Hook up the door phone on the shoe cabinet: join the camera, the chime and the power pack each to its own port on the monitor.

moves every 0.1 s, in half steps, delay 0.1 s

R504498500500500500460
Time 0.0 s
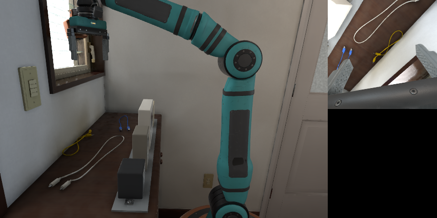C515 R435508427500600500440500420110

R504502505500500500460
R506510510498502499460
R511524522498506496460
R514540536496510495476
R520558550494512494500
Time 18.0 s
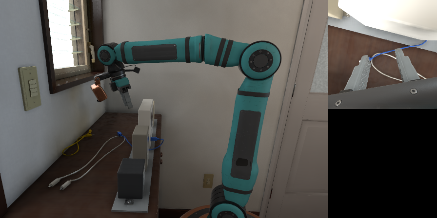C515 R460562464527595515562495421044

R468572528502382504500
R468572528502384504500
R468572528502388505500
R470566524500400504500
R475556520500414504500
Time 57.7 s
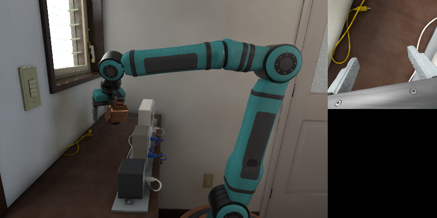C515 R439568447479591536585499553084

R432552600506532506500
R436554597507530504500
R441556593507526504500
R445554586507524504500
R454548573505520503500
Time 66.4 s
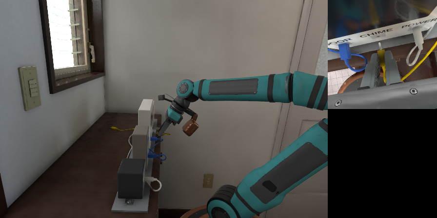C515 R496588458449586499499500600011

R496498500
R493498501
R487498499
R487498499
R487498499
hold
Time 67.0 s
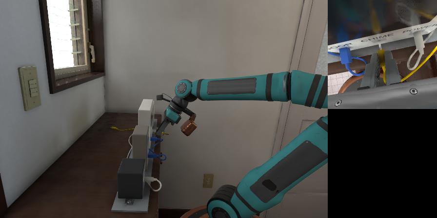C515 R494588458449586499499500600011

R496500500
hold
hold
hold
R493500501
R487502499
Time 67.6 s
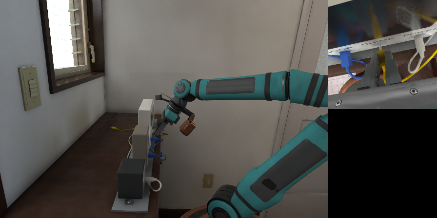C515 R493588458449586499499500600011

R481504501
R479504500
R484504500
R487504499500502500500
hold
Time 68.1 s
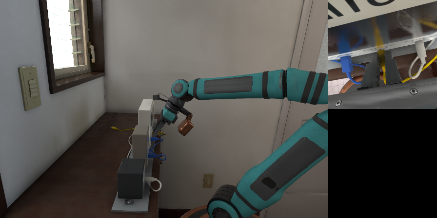C515 R491588458450586500499500600011

hold
hold
R497502501
R500500500500500500515
R503498499
hold
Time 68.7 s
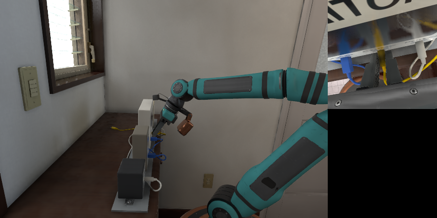C515 R490588458450587500499500600026

hold
hold
R503492499
R506482501
R512462502
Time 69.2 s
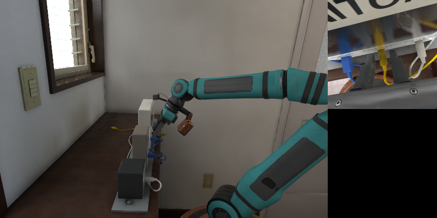C515 R491587458450586500499500600026

R517442507500500500513
R519416511498500499500
R519400515
R518384522498500496500
R513380526
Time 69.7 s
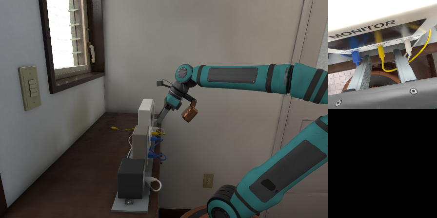C515 R495567461451587499499501600039

R497388530498502495500
R476404530499502493500
R449430533499504490500
R426454534500506488500
R400480535501508487500
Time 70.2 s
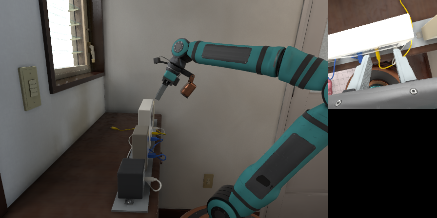C515 R491548467456590499501502600039

R383498537502510485500
R374514537500510484500
R373524538499512481500
R375532538496514479500
R381540540494514478500
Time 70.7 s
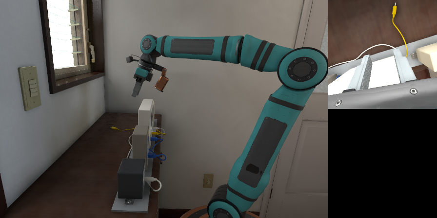C515 R460550477471596503512501599039

R390550541494514478500
R404560540495514481500
R422572536495514488500
R444582535498512495500
R469592531503510502500
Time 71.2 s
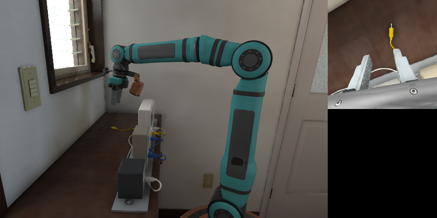C515 R439564486484599501522503598039

R485598526505510507500
R500592521506508510500
R505578516506506510500
R505554512505502507500
R505534507503502506500
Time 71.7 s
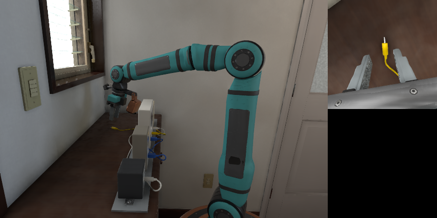C515 R436586492479598506528500596039

R503516502
hold
R503498499
hold
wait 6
R501506498500500500489
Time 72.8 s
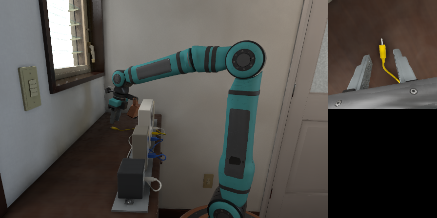C515 R437588492477597507529500596039

R502514497
R502528497
R501534498502500501500
R501536498
R501530498
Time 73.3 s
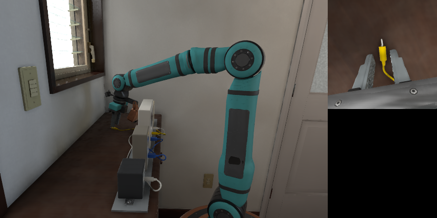C515 R436595492477597507529500596028

R503520499
R502512501
hold
hold
R501498498
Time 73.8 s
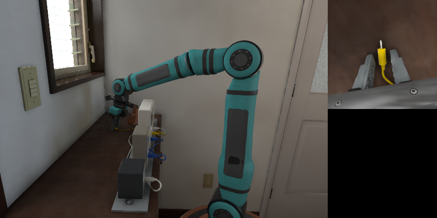C515 R437598492477597507529500596028

R501498498500500500473
hold
hold
hold
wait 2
R503490499500498500500
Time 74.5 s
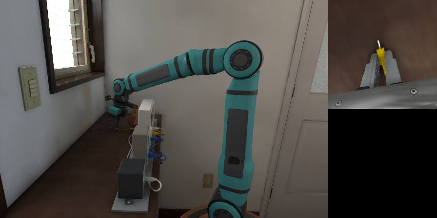C515 R437598492477597507529500596011

R502478501498496499500
R502458504497490494500
R505442507493480487500
R513428510491470479500
R524420511489464475500
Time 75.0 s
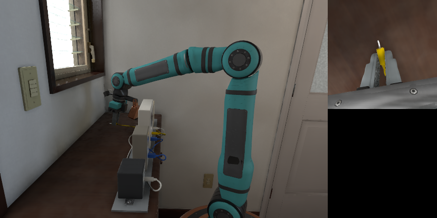C515 R437588493484599501517502598011

R542420510490462476500
R563428506492462477500
R589444497494472485500
R609460490498482492500
R622472484500492500500
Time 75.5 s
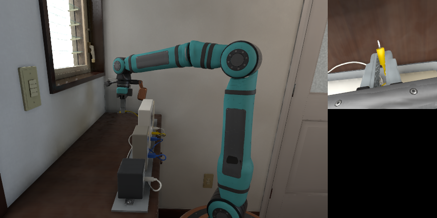C515 R453574494499600493493507599011

R626478484502496505500
R628486485502500508500
R629492490504502509500
R625500499505504512500
R618508511506506515500
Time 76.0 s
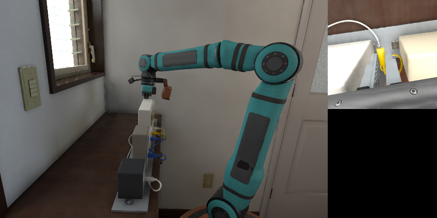C515 R480571491493600495491505600011

R600520531505506519500
R583530549505506524500
R553538569504506525500
R531544579503506527500
R508548580502506524500
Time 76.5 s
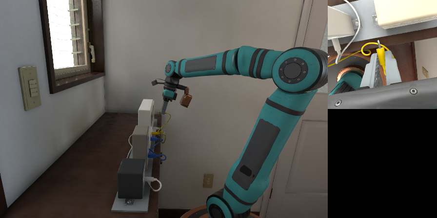C515 R499578503473596498495501600011

R494548568501506519500
R486542549500506512500
R485534531501504507500
R488524514
R493516505
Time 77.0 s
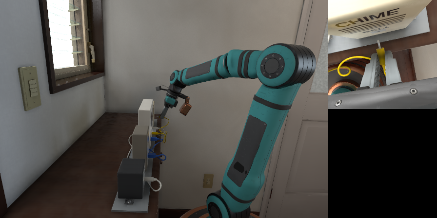C515 R497588514463593499499500600011

hold
hold
hold
R497496498499500493500
R492494498500500484500
R488494498500500479500
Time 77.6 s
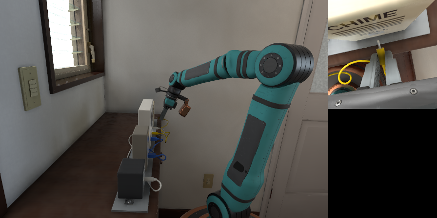C515 R496589514465594499499500600011

R487494499501500482500
R489496499501500489500
R492496498500500496500
hold
hold
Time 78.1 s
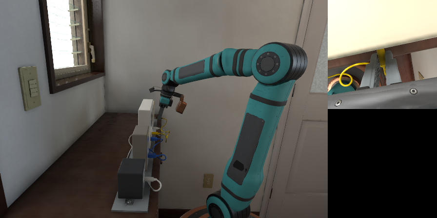C515 R494588514475597500499500600011

hold
R494500499
R488502498
R482504499
R480504498
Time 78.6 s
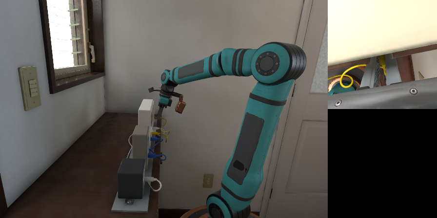C515 R492588514475597500499500600011

R485504498
hold
hold
hold
R498502499
R501498498500500500514
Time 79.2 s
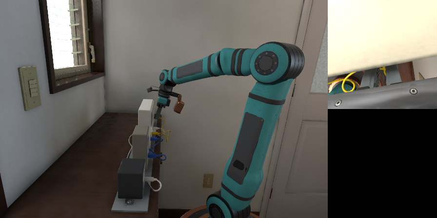C515 R491588514476597500499500600011

R503498499
hold
hold
hold
R504490498
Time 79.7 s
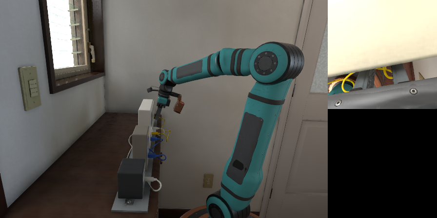C515 R491588514476597499499500600025

R508480498
R517460498
R526442499500500500535
R537420500
R546404501
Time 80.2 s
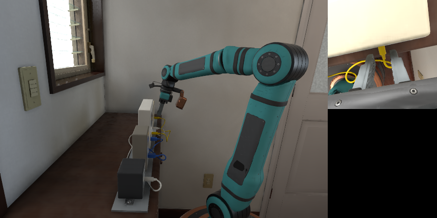C515 R495579514476597499499500600049

R551394499
R551392499
R545404498
R538420498
R529444498
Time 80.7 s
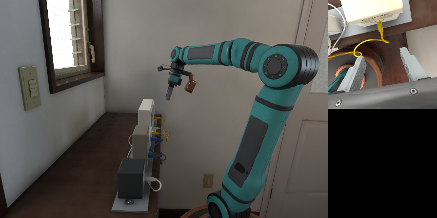C515 R505557514476597500499500600060

R519462499
R510480499
hold
hold
hold
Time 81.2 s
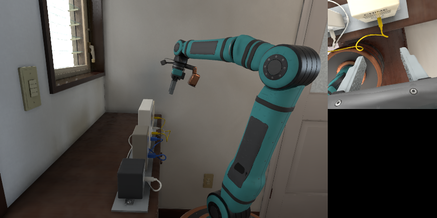C515 R508551514476597499499500600060

hold
hold
hold
hold
hold
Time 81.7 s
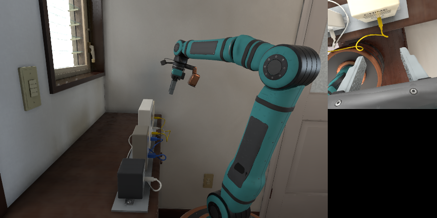C515 R508551514476597499499500600060

hold
hold
hold
hold
hold
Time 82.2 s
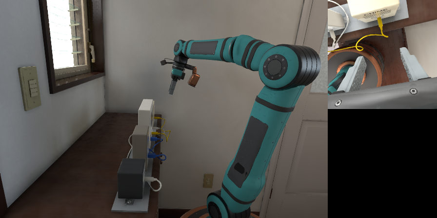C515 R508551514476597499499500600060

done
